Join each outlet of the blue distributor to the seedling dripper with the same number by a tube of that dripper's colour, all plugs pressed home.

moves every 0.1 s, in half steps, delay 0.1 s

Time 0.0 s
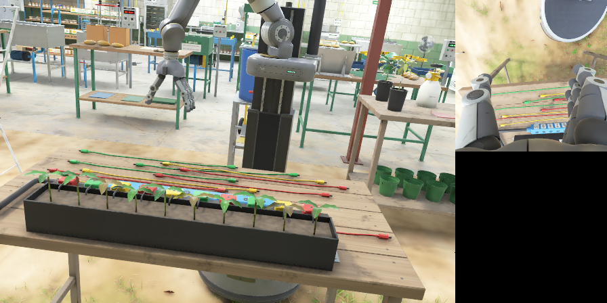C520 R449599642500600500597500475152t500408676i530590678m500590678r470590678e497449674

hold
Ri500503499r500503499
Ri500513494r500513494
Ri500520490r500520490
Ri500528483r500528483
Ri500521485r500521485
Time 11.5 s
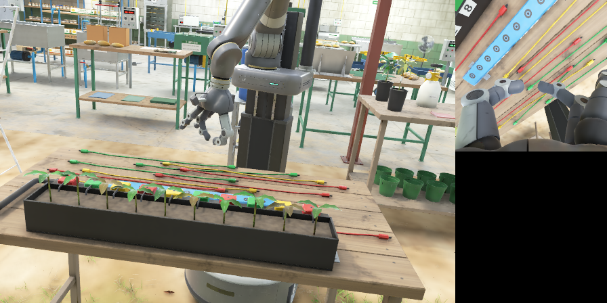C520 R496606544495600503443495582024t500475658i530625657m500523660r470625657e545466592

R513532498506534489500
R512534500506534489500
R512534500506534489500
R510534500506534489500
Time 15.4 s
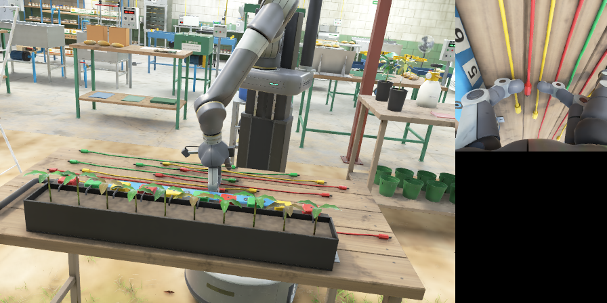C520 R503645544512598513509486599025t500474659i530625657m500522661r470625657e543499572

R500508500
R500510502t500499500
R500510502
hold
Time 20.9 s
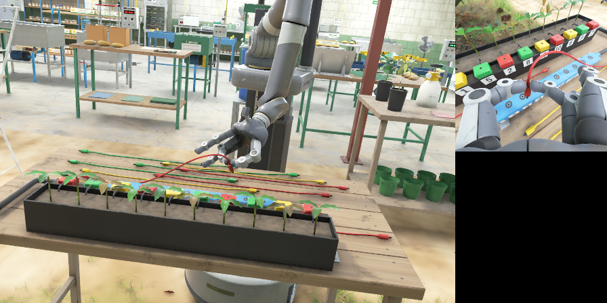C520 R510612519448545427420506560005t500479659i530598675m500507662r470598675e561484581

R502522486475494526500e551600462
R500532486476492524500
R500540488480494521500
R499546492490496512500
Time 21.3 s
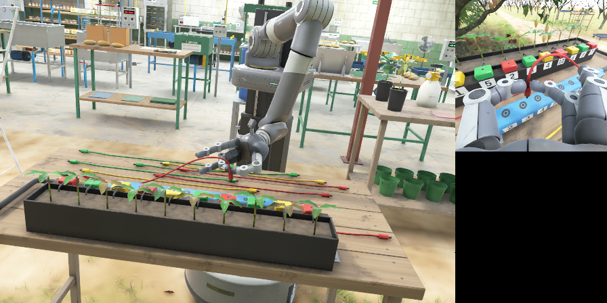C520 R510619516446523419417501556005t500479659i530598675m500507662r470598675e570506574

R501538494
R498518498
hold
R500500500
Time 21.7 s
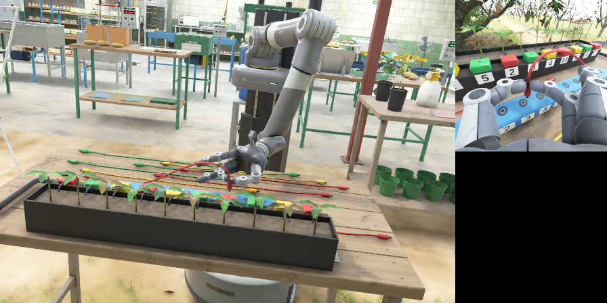C520 R511623515446521418416500555005t500479659i530598675m500507662r470598675e571513573

hold
hold
R510504502
R517506505
R515508505
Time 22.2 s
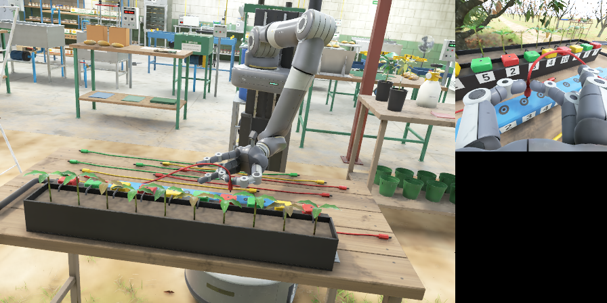C520 R513624516447521418416500555005t500479659i530598675m500507662r470598675e572513573

R508510501
R501510496
R499508496498500500500
R497508495
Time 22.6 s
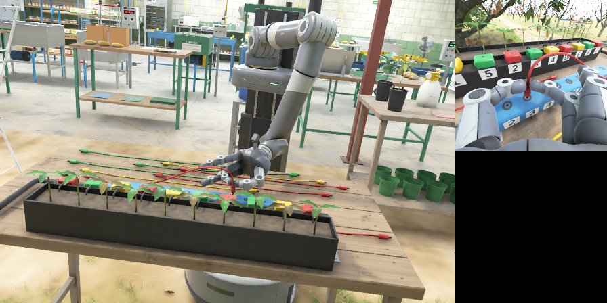C520 R513626515446521418416500555005t500479659i530598675m500507662r470598675e573515573

R497510495
R497510495
R498510500
R501506504
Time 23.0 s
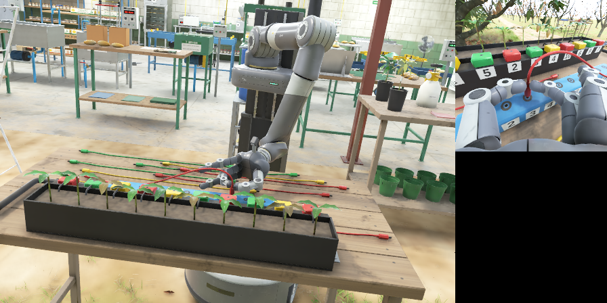C520 R513628514446520418416501555005t500479658i530598675m500507662r470598675e572518572

R503506507
R503506507
R503508509
hold
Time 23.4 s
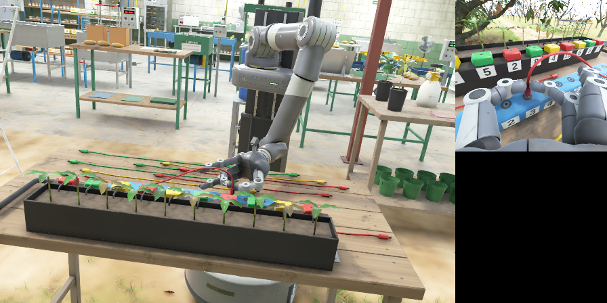C520 R513629515446520418416501555004t500480658i530598675m500507662r470598675e573518572

hold
hold
hold
hold
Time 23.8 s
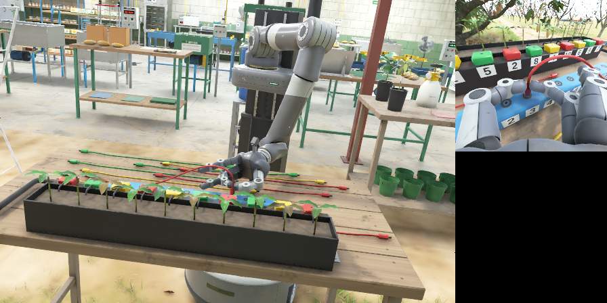C520 R513629515446520418416501555004t500480658i530598675m500507662r470598675e573518572

R501516504
R503528507
R503534507
R503538507
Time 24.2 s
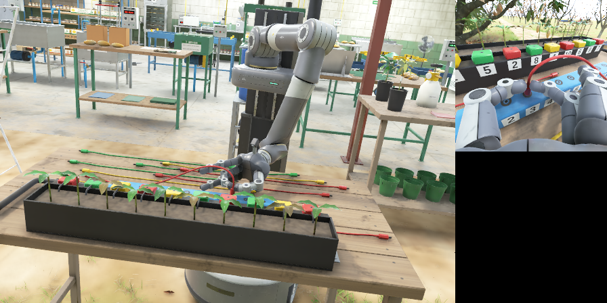C520 R514630516446520418416501555006t500479659i530598675m500508662r470598675e573521572

R502536502
R498522500
R496510497
R495502495
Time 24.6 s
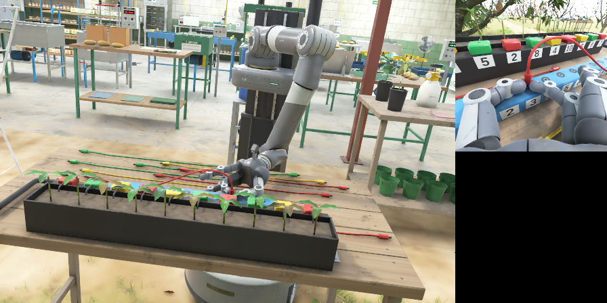C520 R514635516447520418416501555006t500478659i530598675m500507662r470598675e573525572

R495490493
R495476491
R495472491
R495478493t500507497i500501499m500496496r500501499
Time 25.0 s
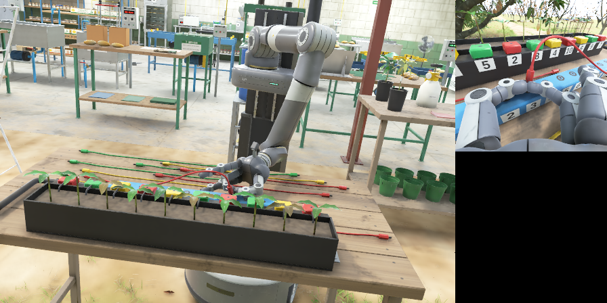C520 R513631515447521418416500555000t500483657i530598675m500501657r470598675e573521572

R496490497i500502499m500495497r500502499
Rt500507497i500501499m500494496r500501499
Ri500499500m500493495r500499500
Rt500507497i500499500m500492495r500499500
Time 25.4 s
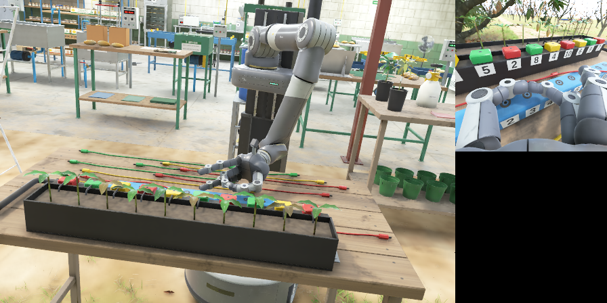C520 R513630515446521418416500555000t500484657i530599675m500502658r470599675e572519572

Ri500497501r500497501
Ri500497501r500497501
Rt500502498i500492504m500498498r500492504
Rt500499500i500493503m500503501r500493503
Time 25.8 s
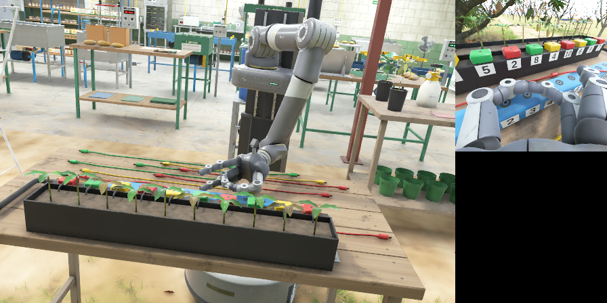C520 R513630515446521418416500555000t500484657i530594676m500502658r470594676e572519572

Rt500498500i500504498m500503501r500504498
Ri500512494r500512494
Rt500501499i500515492m500499499r500515492
Rt500504498m500494497
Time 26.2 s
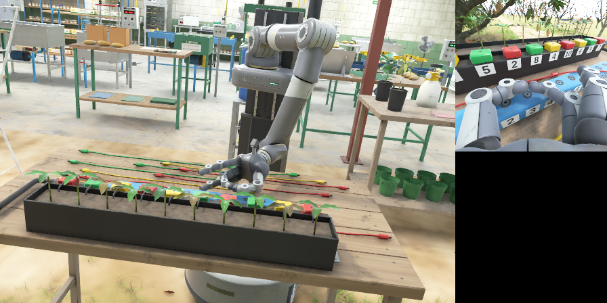C520 R513630515446521418416500555000t500482657i530602673m500505658r470602673e572519572

Rt500507497i500502499m500490494r500502499
Ri500495503r500495503
R500490502t500505497i500495503m500494495r500495503
R501464508t500499499i500505497m500503499r500505497
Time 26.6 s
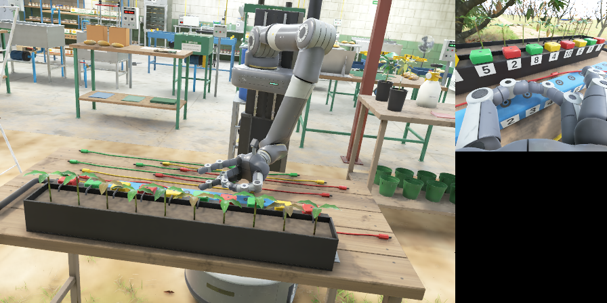C520 R513629515446521418416500555000t500485656i530602673m500503657r470602673e573519572

R500444510505500495500t500492501i500518488m500516502r500518488
R496442510515500486500t500489502i500519487m500521503r500519487
R492452509522500477500i500516488m500517503r500516488
R489466506527500474500
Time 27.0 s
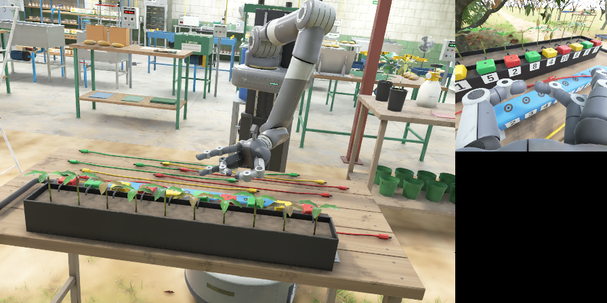C520 R513618517449533421417503555022t500476657i530620661m500521660r470620661e567498576

R489476504529498474500t500498500
R489482502529498472500m500501500
R487486502529498472500m500499500
R486488502529498472500t500501501m500499500
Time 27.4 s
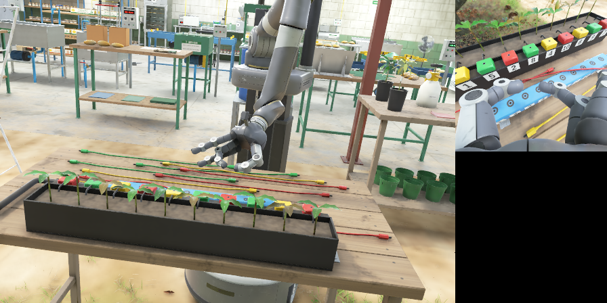C520 R510614518459558430417508556027t500474657i530624657m500524660r470624657e553478584

R482488501529500472500
R478488498529500472500m500499500
R476492498529500472500
R474494498529502472500
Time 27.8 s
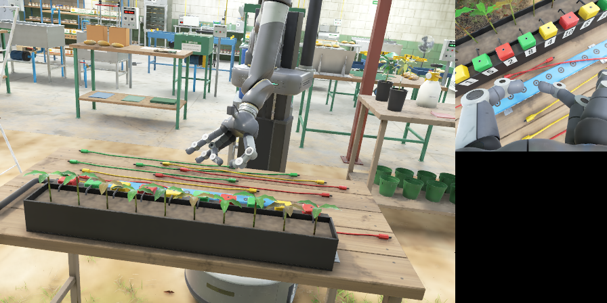C520 R507613518472578444420513558025t500475658i530624657m500523660r470624657e540467591

R470494497527506472500
R466496496527508474500
R462500496527510474500
R462500496525514474500
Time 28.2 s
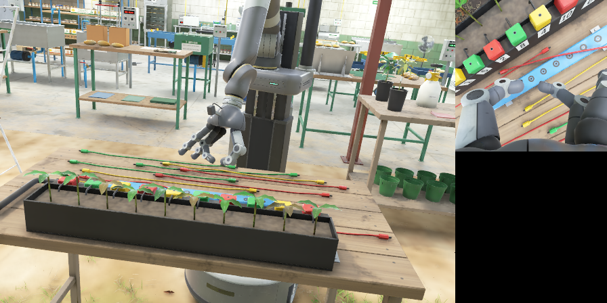C520 R500612518486592463426515565024t500475658i530624657m500523660r470624657e528466594

R460500495524518476500
R462500496522522477500
R462500496519526481500
R462500496517530483500
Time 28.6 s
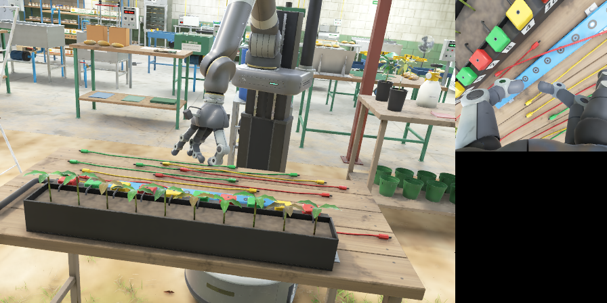C520 R491612518497598480441515579024t500475658i530624657m500522660r470624657e522471591

R464500496515532486500
R468500497512534490500
R470500497510534491500e491524484
R470500497509534493500e490524486
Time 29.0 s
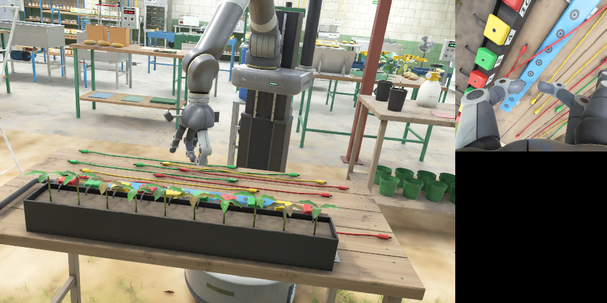C520 R484612517502599489464511593024t500475658i530624657m500522660r470624657e520476587

R470500497509536493500
R474502498509536495500
R478504498509536497500
R480506499509536497500
